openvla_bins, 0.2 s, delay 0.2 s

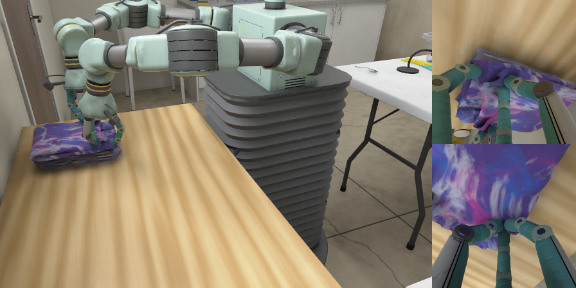R -394 -79 1032, 4 94 35, -28 -33 90, 5, tips 0 -10 146, 9 4 146, -10 5 148. L -327 -10 929, -22 82 53, -32 45 -83, 26, tips 0 9 146, 37 -22 146, -9 -5 147. Base. Camera 509, 0 -87 -49

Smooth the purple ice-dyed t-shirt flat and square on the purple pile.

128 128 128 128 128 128 5 128 128 128 128 128 128 128 128 128 128 128 127 131 135 117 53 128 128 128 128 128 128 128 128 128 128 128 128
